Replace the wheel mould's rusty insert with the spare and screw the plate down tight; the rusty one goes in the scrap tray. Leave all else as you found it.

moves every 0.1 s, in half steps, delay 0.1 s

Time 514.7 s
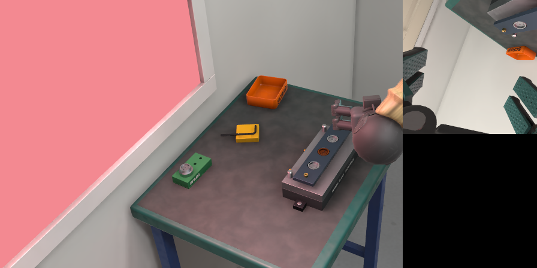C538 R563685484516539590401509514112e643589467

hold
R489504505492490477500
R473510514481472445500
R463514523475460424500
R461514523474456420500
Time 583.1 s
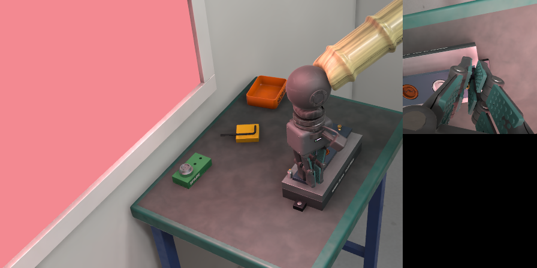C538 R531715471501600500426501433008e638617505

R506500513500390500500
R502500514500392500500
R500500515500394500500
R497500513500394500500
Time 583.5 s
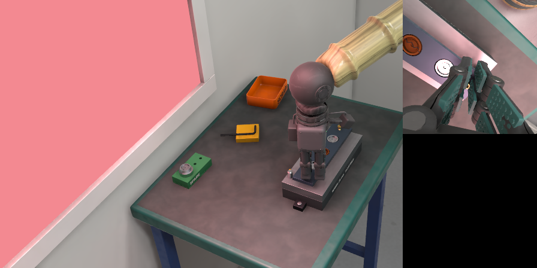C538 R532715474501600501498501400008e640628516

R493502512500394500500
R491502511500394500500
R488502510498394501500
R488502508498396501500
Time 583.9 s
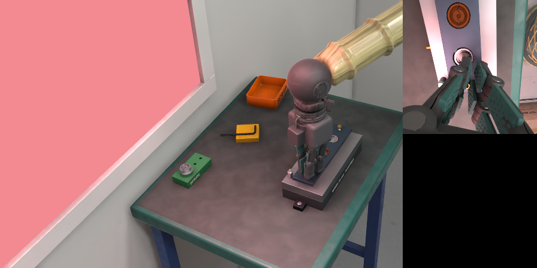C538 R531715477501600501571500429008e640639523

R487502506501396502500
R486502502501398502500
R485502500498398501500
R484502496498396501500
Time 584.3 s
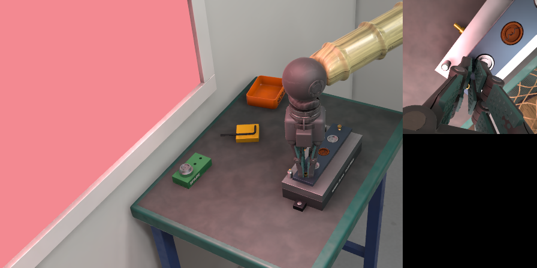C538 R528715478501600501600499499008e638648527

R486502494500396500500
R487502491501394502500
R489502489498394501500
R490502488498394501500
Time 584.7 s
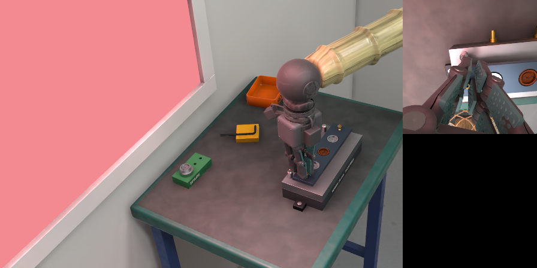C538 R525715477500600501570499571008e634655528

R494502485498394501500
R496502485498392501500
R500502485498392501500
R502502485498398501510
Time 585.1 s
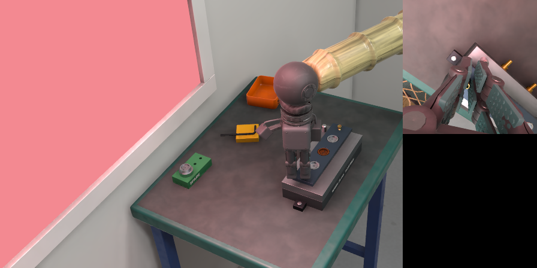C538 R524715474500600501497499600008e631661529

R502502491500430500500
R501502496500472500500
hold
hold
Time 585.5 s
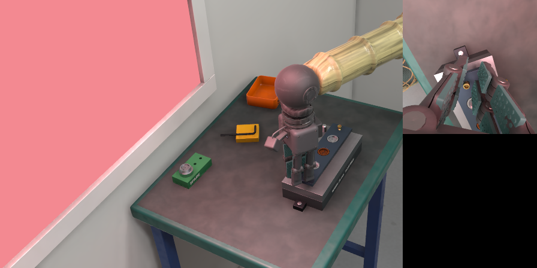C538 R524715473500600501466499594018e631663530

hold
R500500506500544500500
R499500513500590500500
R501498512500604500500
R503498512500606500500e512476497
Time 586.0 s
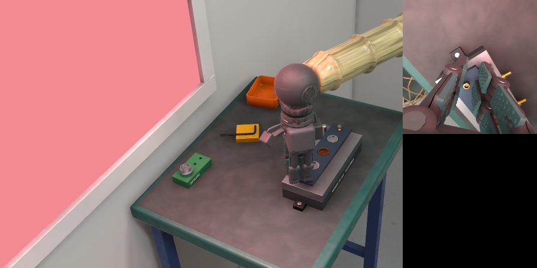C538 R524715475500600501509499600018e632659529

R505498511500606500500e514478498
R507500511500606500500
R510498508500606500500
R512498505500604500500
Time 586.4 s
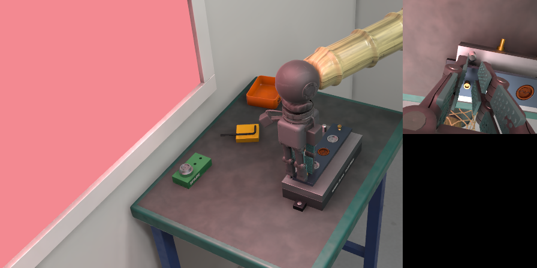C538 R526715477500600500579500562018e635653528

R512500505500604500500
R513500501500602500500
R514498498500600500500
R512498497500600500500
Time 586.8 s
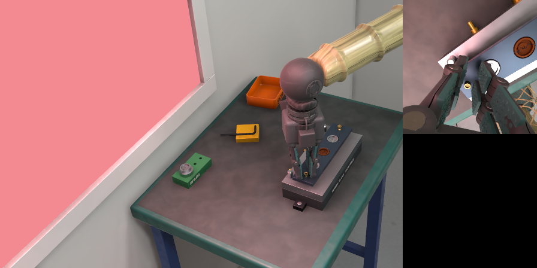C538 R528715478500600500599500488018e639645526

R511500495500600500500
R510500491500602500500
R509498487500604500500
R507498488502604499500
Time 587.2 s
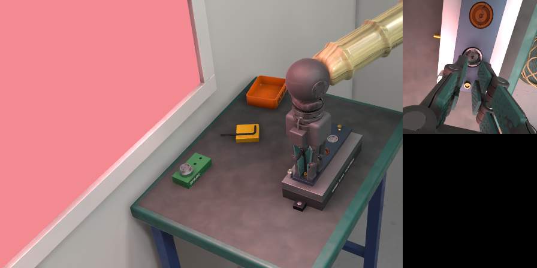C538 R531715477500600500562500422018e640636522

R503498489502606499500
R501498487500606500500
R500500485500604500500
R498500486500606500500
